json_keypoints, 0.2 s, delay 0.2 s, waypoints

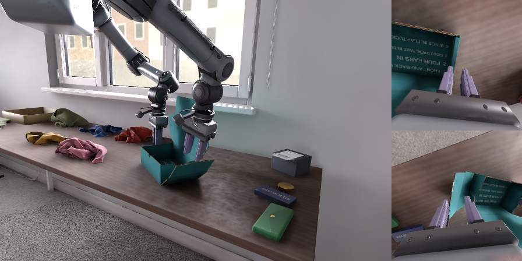R 437 -205 145, -12 24 -96, -64 72 26, 38. L 330 128 92, -2 6 -100, -32 95 6, 22. Base. Camera 306 -902 387, 19 96 -23, 98 -18 4
{"right": {"points": [450.7, -234.1, 260.2, 455.3, -225.8, 137.1, 418.0, -184.0, 152.2]}, "left": {"points": [332.1, 121.6, 211.7, 323.1, 148.0, 93.1, 336.4, 108.8, 90.7]}, "base": [0.0, 0.0, 0.000]}

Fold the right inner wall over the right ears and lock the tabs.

{"right": {"points": [475.3, -303.9, 247.8, 469.0, -285.1, 126.0, 450.9, -234.7, 148.5]}, "left": {"points": [330.3, 123.2, 204.4, 321.2, 149.8, 85.9, 334.4, 110.4, 83.4]}, "base": [-0.1, 0.2, 0.000]}
